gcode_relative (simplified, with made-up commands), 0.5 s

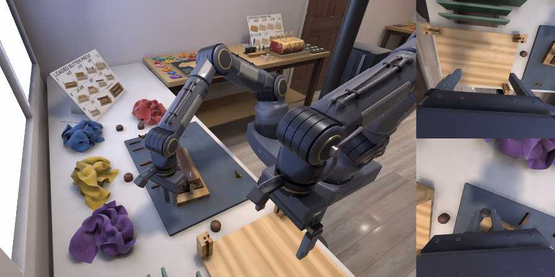R 592 -13 878, -2 2 -100, 45 -89 -3, 23. L 471 311 1064, 0 0 -100, 0 -100 0, 110. Base. Camera 743 493 1486, -40 -71 -58, -88 48 2

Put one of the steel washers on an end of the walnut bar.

T1 G91 G1 X-63.1 Y-18.7 Z74.9 A3.8 B1.7 C-13.4 S0.0
T2 G91 G1 X-0.1 Y-0.3 Z0.1
